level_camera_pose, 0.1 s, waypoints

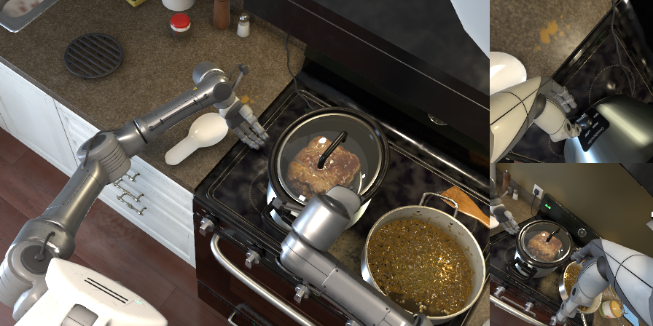R 228 1138 542, 0 100 0, 59 0 81, 104, tips 9 -10 133, 25 112 135, 7 113 135, -11 113 131. L 123 1416 927, 73 29 -62, 6 -93 -37, 34, tips 14 -26 134, 25 -76 135, 6 -76 136, -12 -76 132. Camera 1487, 4 86 51, 100 -5 0
R557784386500600500559500581104t500500500i500500500m500500500r500500500 L531854482573529438506407463034t500500500i500500500m500500500r500500500

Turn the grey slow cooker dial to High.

L531856482573530438506407463034
